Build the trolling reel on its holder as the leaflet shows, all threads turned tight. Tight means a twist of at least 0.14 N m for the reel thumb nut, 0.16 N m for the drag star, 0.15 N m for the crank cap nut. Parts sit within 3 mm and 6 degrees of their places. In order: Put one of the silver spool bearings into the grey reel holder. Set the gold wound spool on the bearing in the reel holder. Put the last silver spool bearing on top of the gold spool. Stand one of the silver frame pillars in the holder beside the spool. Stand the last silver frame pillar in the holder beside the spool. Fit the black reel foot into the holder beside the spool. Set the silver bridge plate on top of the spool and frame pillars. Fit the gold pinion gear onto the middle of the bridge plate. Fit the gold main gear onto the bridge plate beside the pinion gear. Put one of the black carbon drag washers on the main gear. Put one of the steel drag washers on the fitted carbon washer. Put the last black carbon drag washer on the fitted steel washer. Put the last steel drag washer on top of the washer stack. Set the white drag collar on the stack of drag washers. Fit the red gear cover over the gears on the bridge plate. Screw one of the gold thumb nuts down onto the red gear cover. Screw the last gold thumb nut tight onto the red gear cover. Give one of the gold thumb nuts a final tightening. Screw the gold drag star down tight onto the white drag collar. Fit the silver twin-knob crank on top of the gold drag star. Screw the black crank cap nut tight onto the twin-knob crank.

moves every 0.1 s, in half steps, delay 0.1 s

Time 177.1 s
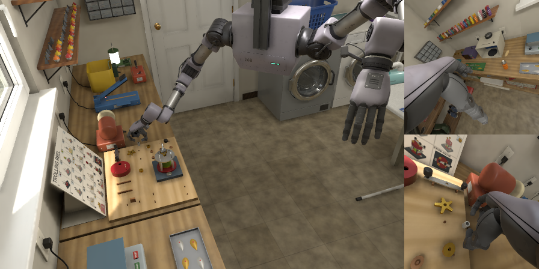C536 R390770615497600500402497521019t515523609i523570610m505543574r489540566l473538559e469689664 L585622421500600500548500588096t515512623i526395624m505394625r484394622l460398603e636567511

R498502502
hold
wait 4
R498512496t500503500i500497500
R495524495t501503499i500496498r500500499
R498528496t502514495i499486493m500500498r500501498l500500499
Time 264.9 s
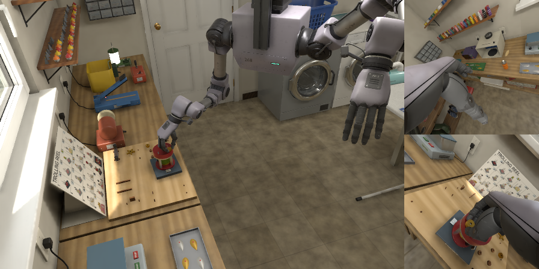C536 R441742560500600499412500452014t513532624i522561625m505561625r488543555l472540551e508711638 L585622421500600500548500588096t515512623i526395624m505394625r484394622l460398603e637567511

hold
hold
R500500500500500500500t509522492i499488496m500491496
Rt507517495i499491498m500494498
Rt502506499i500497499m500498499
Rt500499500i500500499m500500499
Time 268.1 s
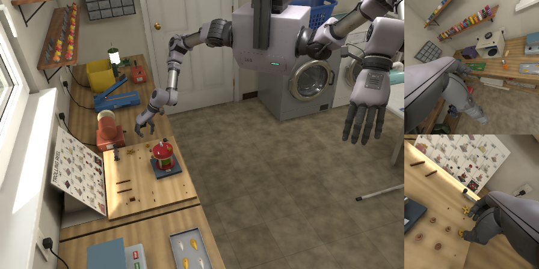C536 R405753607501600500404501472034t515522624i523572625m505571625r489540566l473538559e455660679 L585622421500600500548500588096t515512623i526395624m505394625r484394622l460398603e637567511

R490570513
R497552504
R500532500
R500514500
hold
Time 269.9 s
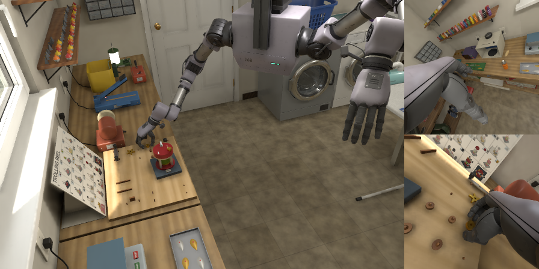C536 R403773609500600500404500472035t515522624i523572625m505571625r489540566l473538559e474687671 L585622421500600500548500588096t515512623i526395624m505394625r484394622l460398603e636567511

Rt500503500i500498500m500497500
Rt500505500i500496500m500495500
Rm500495500
Rt500506500i500496500m500495500
Rt500505500i500496500m500495500
Rt500506500m500495500
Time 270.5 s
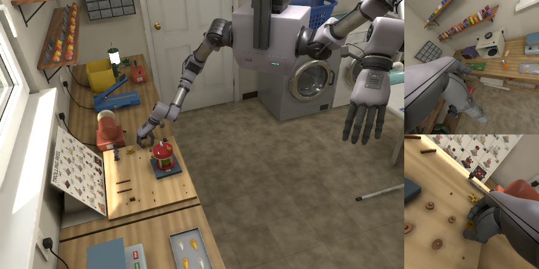C536 R403772609500600500404500472025t515526625i522567625m505565625r489540566l473538559e474687671 L585622421500600500548500588096t515512623i526395624m505394625r484394622l460398603e637567511

Rt500506499i500496500m500495500
Rt500507499i500496500m500495500
Rt500502500m500499500
Ri500496500
Ri500496500
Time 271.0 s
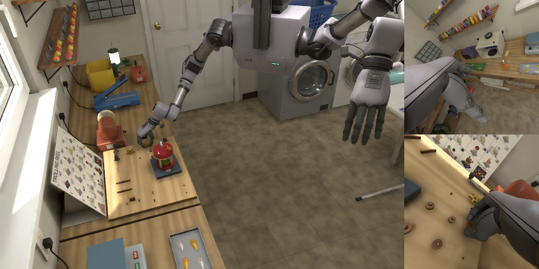C536 R403772609500600500404500472017t515529625i522561625m505561626r489540566l473538559e474687671 L585622421500600500548500588096t515512623i526395624m505394625r484394622l460398603e637567511

Ri500498500
Rt501508498i500500499m500496498
Rt501512497i500498499m500495498r500500497l500500498
R500496500t501512497i500497499m500495498
R500486500r500500497l500500497
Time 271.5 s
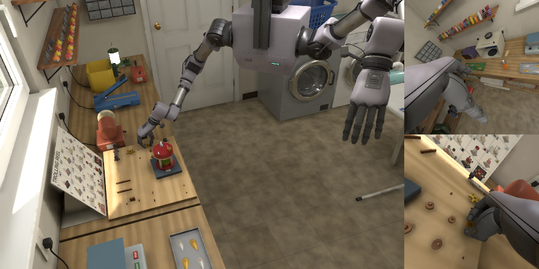C536 R403772609500600500404500472015t515531625i522561625m505561625r489540564l473538558e474687671 L585622421500600500548500588096t515512623i526395624m505394625r484394622l460398603e637567511

R502470496500496500500i500496499r500500497
R506458487500492500500l500500498
R513448472500488500500r500500497l500500498
R521442455500480500500
R527438444500474500500r500501497l500501498
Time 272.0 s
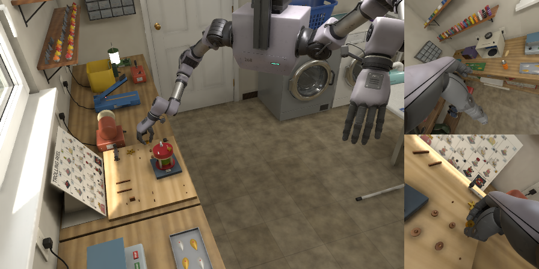C536 R405762604500600500406500465015t515531625i522561625m505561626r489540560l473538555e469680675 L585622421500600500548500588096t515512623i526395624m505394625r484394622l460398603e636567511

R532434436500470500500
R534434429500468498500
R535438427500468498500r500501498l500501498
R535440427500466500500
R537442423500464500500
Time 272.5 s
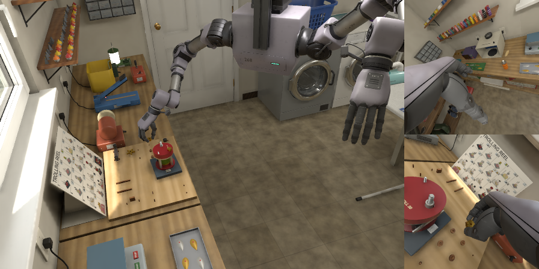C536 R414745586500600500420500440015t515531625i522561625m505561626r488542556l472539552e460671676 L585622421500600500548500588096t515512623i526395624m505394625r484394622l460398603e636567511

R537448423500464500500
R539452421500464498500
R537464425500466498500
R534476429500468500500
R533494438500472500500
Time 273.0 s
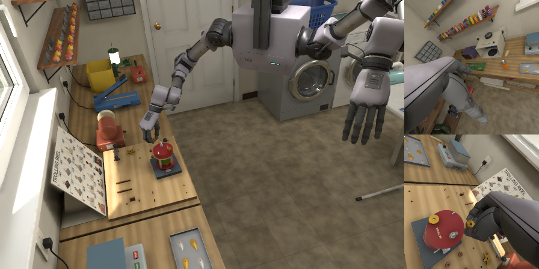C536 R424732565500600500444500417015t515531625i522561625m505561626r488542556l472539551e461682666 L585622421500600500548500588096t515512623i526395624m505394625r484394622l460398603e636567511

R523516453500478500500
R514530468500484500500
R508532483
R503524496500498500500
hold
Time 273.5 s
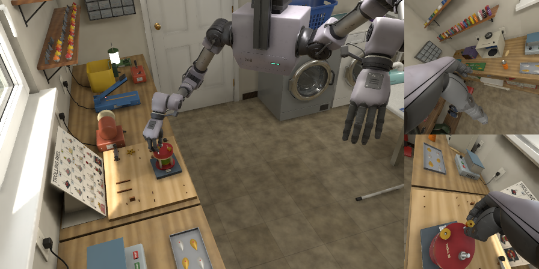C536 R429737556500600501458500409015t515531625i522561625m505561626r488542556l472539551e472698651 L585622421500600500548500588096t515512623i526395624m505394625r484394622l460398603e636567511

hold
R500500500
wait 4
R498500500
R496502500
R498504498
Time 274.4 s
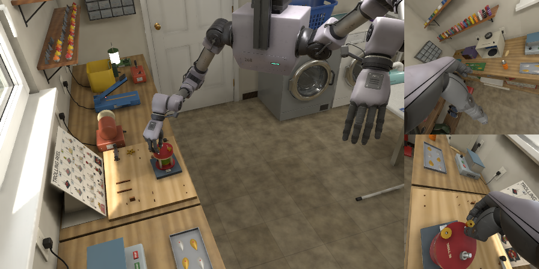C536 R429738556500600501458500409015t515531625i522561625m505561626r488542556l472539551e473699651 L585622421500600500548500588096t515512623i526395624m505394625r484394622l460398603e637567511

R500506500
R500508500
R498510500
R500508500
R500506500
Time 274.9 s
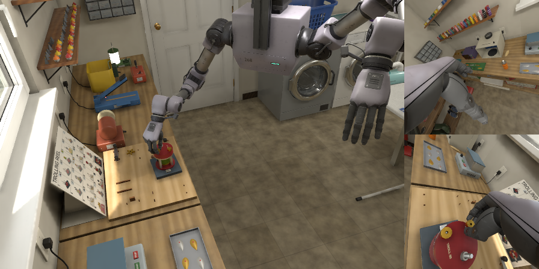C536 R428740556500600501458501409015t515531625i522561625m505561626r488542556l472539551e474700650 L585622421500600500548500588096t515512623i526395624m505394625r484394622l460398603e637567511

R500506500
R500508500
R500506500t500509497i500495498r500501500l500501500
hold
R500502502
hold
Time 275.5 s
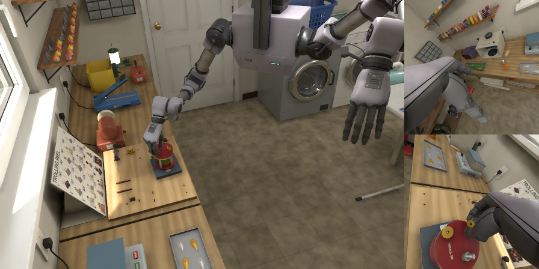C536 R428742556500600500458500409015t515531624i522561625m505560625r488543556l472540551e475700650 L585622421500600500548500588096t515512623i526395624m505394625r484394622l460398603e637567511

R500502502500502500500t501511497i500495498m500494498
R500502500500514500500t501518494i499491497m500491496r500499501
R500502500500534500500t502522493i499489497m500489496
R498502500500562500500
R498502500500586500500r500501499
R498502500502596500500
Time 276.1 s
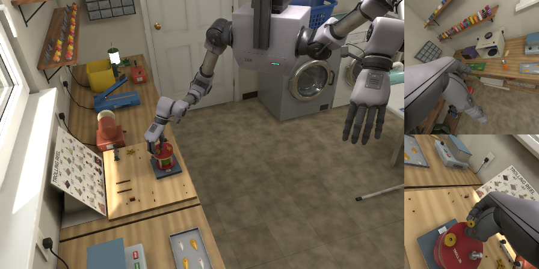C536 R428742555500600500429500429013t514531624i522560625m505560625r488542557l472540551e483705645 L585622421500600500548500588096t515512623i526395624m505394625r484394622l460398603e637567511

R498502500502598500500
R498502500502600502500
R498502500502598502500
R498502500502598500500
R498502500502600500500
